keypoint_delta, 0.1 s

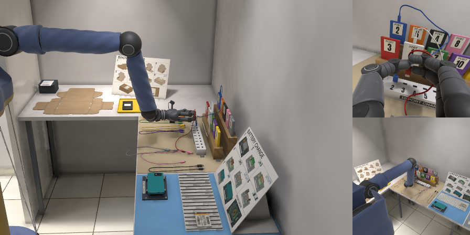R 135 883 1987, 98 4 20, 21 -14 -97, 0, tips 0 -13 159, 15 3 158, -15 11 161. Base. Camera 1012, 1 42 91, 100 -3 0

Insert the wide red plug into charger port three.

R512524500500499501500499501t500507495i500498499m500493497 B500500500
